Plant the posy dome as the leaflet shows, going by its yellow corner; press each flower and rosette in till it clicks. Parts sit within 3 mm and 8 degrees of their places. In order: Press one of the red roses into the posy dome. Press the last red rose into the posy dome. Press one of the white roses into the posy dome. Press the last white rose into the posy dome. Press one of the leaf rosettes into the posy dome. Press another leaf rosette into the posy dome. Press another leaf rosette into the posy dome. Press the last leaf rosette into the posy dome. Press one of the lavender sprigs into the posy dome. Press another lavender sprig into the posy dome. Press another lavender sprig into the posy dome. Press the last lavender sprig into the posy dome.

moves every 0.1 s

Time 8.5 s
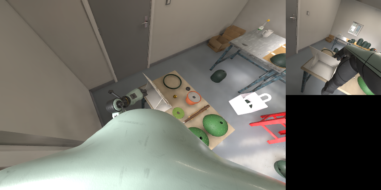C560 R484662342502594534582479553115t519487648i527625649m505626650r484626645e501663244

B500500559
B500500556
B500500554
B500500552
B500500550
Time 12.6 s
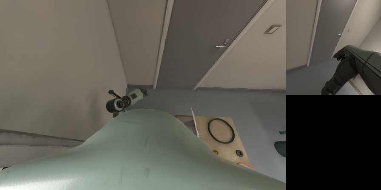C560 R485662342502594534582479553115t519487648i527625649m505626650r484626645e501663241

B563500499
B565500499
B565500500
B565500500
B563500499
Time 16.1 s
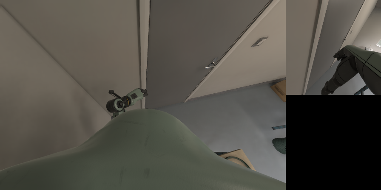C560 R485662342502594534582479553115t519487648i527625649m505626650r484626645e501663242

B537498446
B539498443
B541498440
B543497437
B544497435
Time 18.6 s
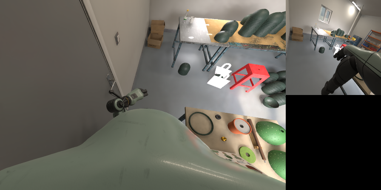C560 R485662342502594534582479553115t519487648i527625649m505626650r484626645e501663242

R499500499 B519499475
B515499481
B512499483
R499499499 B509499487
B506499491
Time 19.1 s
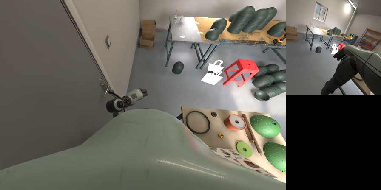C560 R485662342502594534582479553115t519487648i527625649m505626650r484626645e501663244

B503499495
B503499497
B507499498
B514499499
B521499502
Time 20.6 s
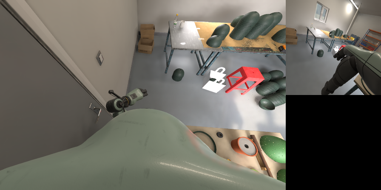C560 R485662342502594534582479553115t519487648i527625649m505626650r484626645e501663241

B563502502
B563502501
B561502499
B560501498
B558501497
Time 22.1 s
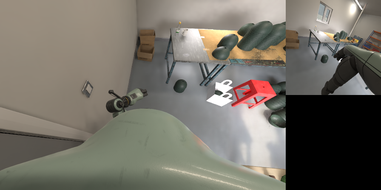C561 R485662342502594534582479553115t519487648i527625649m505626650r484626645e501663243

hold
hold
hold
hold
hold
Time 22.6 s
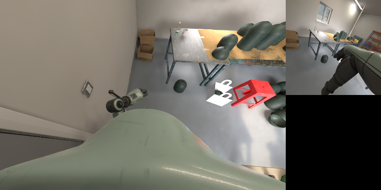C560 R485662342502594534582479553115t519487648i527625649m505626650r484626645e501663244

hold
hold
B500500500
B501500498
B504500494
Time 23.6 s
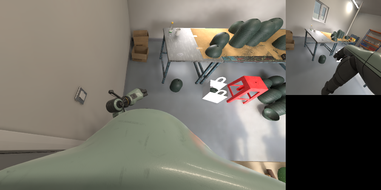C560 R485662342502594534582479553115t519487648i527625649m505626650r484626645e501663243

B524499462
B527499457
B530498452
B532498448
R501501501 B535498446
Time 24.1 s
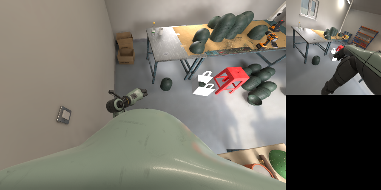C560 R485661342502594534582479553115t519487648i527625649m505626650r484626645e501663242

B537497443
B540497439
B542497439
B543496437
B544496435
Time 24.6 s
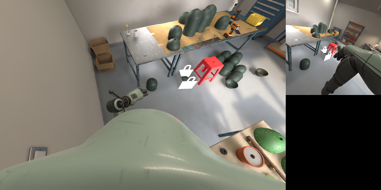C560 R485662342502594534582479553115t519487648i527625649m505626650r484626645e501663242

B546496436
B547496435
B547496433
B547496433
B548496434
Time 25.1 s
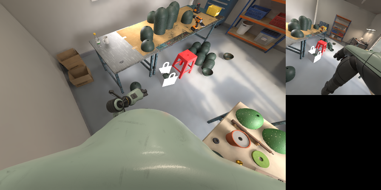C560 R485662342502594534582479553115t519487648i527625649m505626650r484626645e501663241

B548496434
B547496434
B546496436
B546496437
B545496438
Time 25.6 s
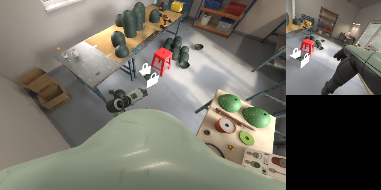C560 R485662342502594534582479553115t519487648i527625649m505626650r484626645e501663242

B543497441
B541497443
B539497444
B537497448
B535497453
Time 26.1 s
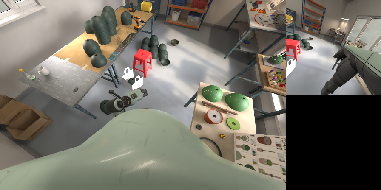C560 R485662342502594534582479553115t519487648i527625649m505626650r484626645e501663242

B533498457
B530498462
B527498464
B525498469
R500499499 B522499475
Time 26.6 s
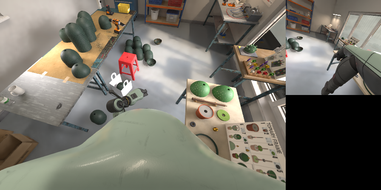C560 R485662342502594534582479553115t519487648i527625649m505626650r484626645e501663243

B518499481
B514499483
R499499498 B512499485
B508499489
R500500500 B505499494
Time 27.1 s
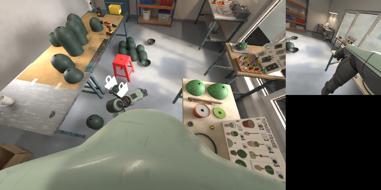C561 R485661342502594534582479553115t519487648i527625649m505626650r484626645e501663244

hold
B502499498
B506499497
R500500500 B511499497
B515499500
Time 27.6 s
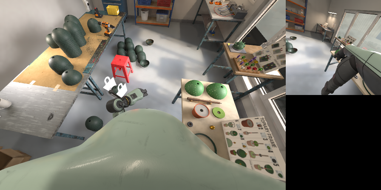C560 R485661342502594534582479553115t519487648i527625649m505626650r484626645e501663244

B518499502
B522500504
B527500505
B531500504
B534500504
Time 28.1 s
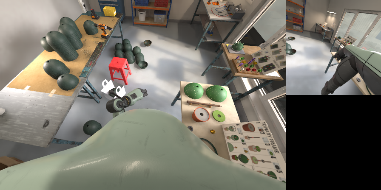C560 R485661342502594534582479553115t519487648i527625649m505626650r484626645e501663243

B537501504
B541501504
B544501501
B547501499
B550501498
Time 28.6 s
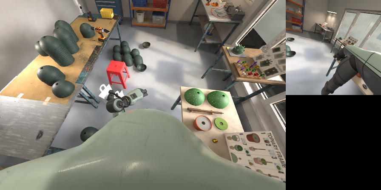C560 R485661342502594534582479553115t519487648i527625649m505626650r484626645e501663242

B553501497
B556501495
B558501494
B559501493
B561501491
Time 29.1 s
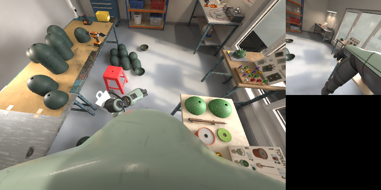C560 R485662342502594534582479553115t519487648i527625649m505626650r484626645e501663241

B562501490
B563501490
B565500489
B566500488
B565500490
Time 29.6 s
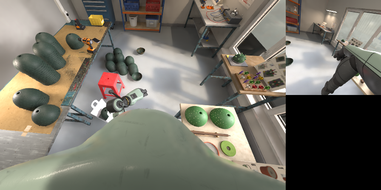C560 R485662342502594534582479553115t519487648i527625649m505626650r484626645e501663240

B565500490
B566500490
B566500490
B564500490
B563500490
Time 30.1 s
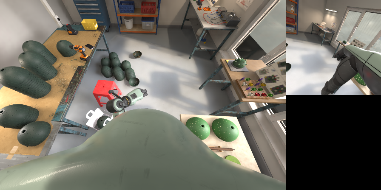C561 R485662342502594534582479553115t519487648i527625649m505626650r484626645e501663240

B562500491
B561500491
B559500491
B558500491
B555500492
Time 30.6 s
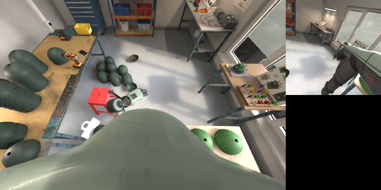C560 R485662342502594534582479553115t519487648i527625649m505626650r484626645e501663241

B553500492
B550500492
B547500493
B544500493
B540500493
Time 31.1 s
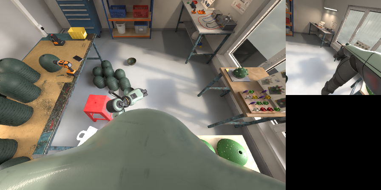C561 R485662342502594534582479553115t519487648i527625649m505626650r484626645e501663242

B537500494
B534500495
B530500495
B526500495
B523500496
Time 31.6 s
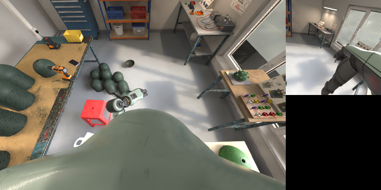C561 R485662342502594534582479553115t519487648i527625649m505626650r484626645e501663242

B519500497
B515500498
B510500499
B506500500
hold
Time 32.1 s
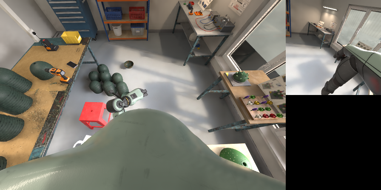C560 R485662342502594534582479553115t519487648i527625649m505626650r484626645e501663244

B502500500
B505500498
B509500495
B512500492
B515500488
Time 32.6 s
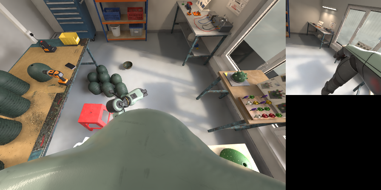C560 R485662342502594534582479553115t519487648i527625649m505626650r484626645e501663243

B518499486
B522499483
B525499483
B528499481
B531499478
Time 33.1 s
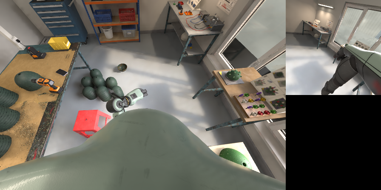C560 R485662342502594534582479553115t519487648i527625649m505626650r484626645e501663242

B534499476
B537499474
B539499472
B542499470
B545498469
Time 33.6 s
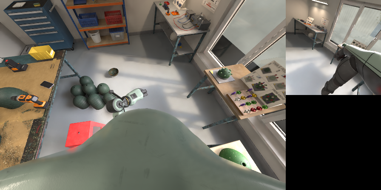C560 R485661342502594534582479553115t519487648i527625649m505626650r484626645e501663242

B547498467
R501500501 B549498467
B552498465
B554498463
B556498462
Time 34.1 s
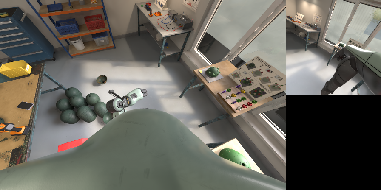C560 R485661342502594534582479553115t519487648i527625649m505626650r484626645e501663241

B558498460
B559497458
B560497457
B562497458
B563497457
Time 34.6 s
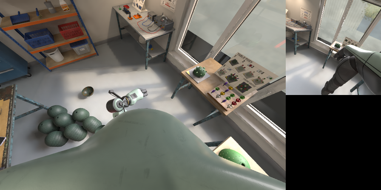C560 R485661342502594534582479553115t519487648i527625649m505626650r484626645e501663241

B564497456
B565497456
B565497455
B566497454
B566497454
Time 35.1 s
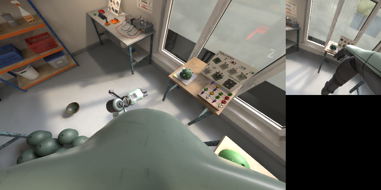C560 R485661342502594534582479553115t519487648i527625649m505626650r484626645e501663241

B567497453
B566497454
B566497454
B566497454
R501500499 B566497454
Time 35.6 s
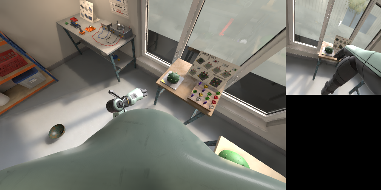C560 R485661342502594534582479553115t519487648i527625649m505626650r484626645e501663241

B564497455
B563497456
B562497457
B561497457
B560497458
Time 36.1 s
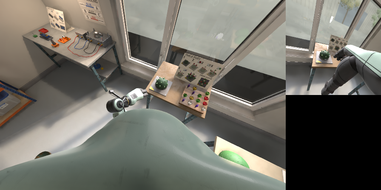C560 R485662342502594534582479553115t519487648i527625649m505626650r484626645e501663241

B559497460
B557497462
B555497463
B553498465
B551498468
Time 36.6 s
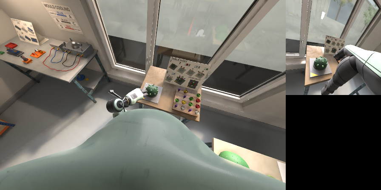C560 R485662342502594534582479553115t519487648i527625649m505626650r484626645e501663241

B549498468
B547498470
B544498472
B541499474
B539499477
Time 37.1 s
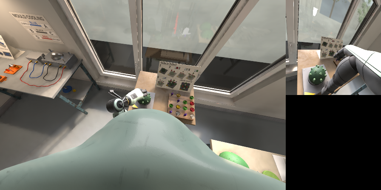C560 R485662342502594534582479553115t519487648i527625649m505626650r484626645e501663242

B536499478
B533499479
B530499482
R499499499 B527500484
B524500487
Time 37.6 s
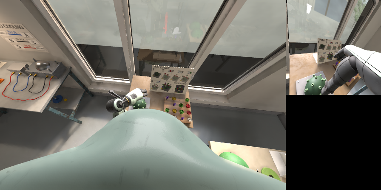C560 R484662342502594534582479553115t519487648i527625649m505626650r484626645e501663242

B521500487
B518500489
B515500491
B511500492
B507500494
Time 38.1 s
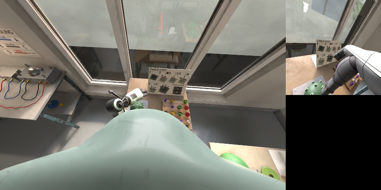C561 R484662341502594534582479553115t519487648i527625649m505626650r484626645e501663243

R500500499 B504500495
hold
hold
B500500500
hold
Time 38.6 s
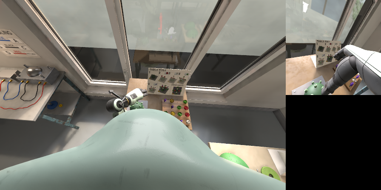C560 R485662342502594534582479553115t519487648i527625649m505626650r484626645e501663244

Ri501500500m501500500r500485501
Ri502500500m502500500r500454492
Ri503500500m502500500r502428461
Rm502500500r503440441
Rr503470448
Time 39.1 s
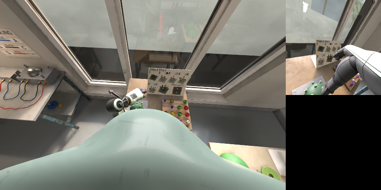C560 R485662342502594534582479553115t519487647i530625649m508626650r486550599e501663244

hold
Rr500499492
Rt500501500i500497501m500499500r500500494
R506501500499499499500t500504501i500493501m500496500
R514504501497497499500t500507501i500490501m500492500r500501497
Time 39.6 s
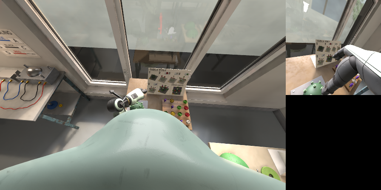C560 R487662342502594533582479554113t520489648i530620650m508623650r487548580e501663244

R524507503495495498500t500509501i500490500m500490500
R533509505493492496500t500511500i500490499m500489500
R536510506492490495500t500511500i500490500m500489500
R535511505492490496500t500511500i501490500m500489500
R534511505492490496500t500511500i501489500m500489500
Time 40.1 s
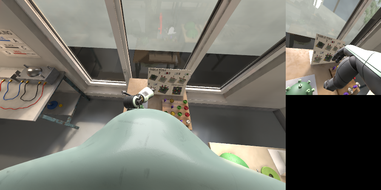C560 R504668344504598519570484570080t520506649i531603650m508606650r486549580e501663238

R534512505493489497500t500511500i500489500m500489500
R533513505494489498500t500511500i500495500m500489500
R533513504495489498500t500509500i500496500m500495500
R533514503495489497500t500503500i500497500m500495500
R533515503495488498500t500502500
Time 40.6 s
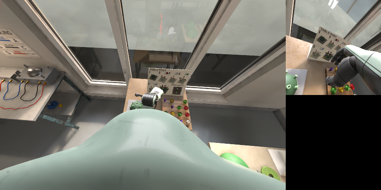C560 R523676346504600507552492585056t520518649i531594650m508594650r486549580e497663239

R534516502495487498500t500502500
R536518501496486498500t500511499i499494499m500494499r500500497
R537519501497485498500t499500500i500499500m500499500r500499500
R539521500497484498500t500499500r500500501
R540521499497483498500
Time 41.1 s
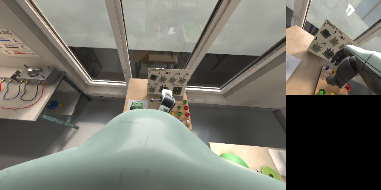C560 R544687346506600501524498597051t519521649i531591650m508591650r487548580e497664246

R541521498498483498500
R541521498499483497500m500501500
R541520497500482496500
R541519497500482496500
R542518497500483496500
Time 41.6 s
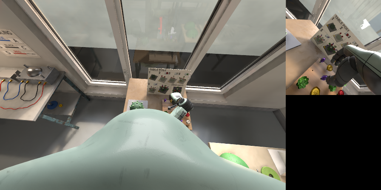C560 R567698345510599502490499599052t520520649i531592650m508592650r486549580e506663257

R543517497501483495500
R544515497502483494500
R545514497502483493500
R546514497502484493500
R545514497502485492500
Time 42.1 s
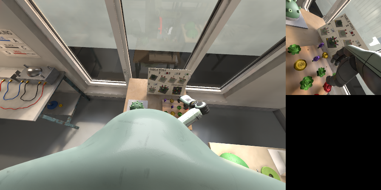C560 R593707343519597511458498591053t520520649i531592650m508592650r486549580e524659266

R542514497503487492500
R534514497502490493500
R522514498501494495500
R512511499
R505505500500499499500
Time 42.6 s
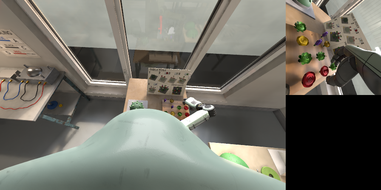C560 R607714342526595517446500584053t520520649i531592650m508592650r486549580e537653269

hold
hold
R499508500
R499517500500501499500
R500518500
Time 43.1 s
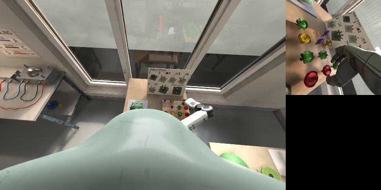C560 R607718343526595517446500584053t520520649i531592650m508592650r486549580e537653270

R500515500t500502500i500498500m500498500
R500512500t500505500i500495500m500495500
R500510500i500495500
R499507500t500504500i500495500m500495500
R500504500t500504500i500495500m500495500
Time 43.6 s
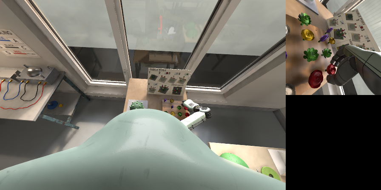C560 R607724343527595517446500584042t520525649i531586650m508587650r486549580e538653270

Rt500504500i500495500m500495500
R500500500t500504500i500495500m500495500
Rt500499500i500499500m500495500
Rt500501500i500498500m501500500
Rt501514497i499493498m500495498r500500498
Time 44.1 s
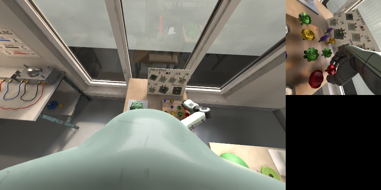C560 R607725343527595517446500584038t520525649i531583650m508582650r486549580e538653270

Rt502527493i498487497m500491496r500500496
R500498500t502526493m499490496
R500495500i499487496m499489496r500500496
R500492500i499486496r500500497
R500490500r500500497
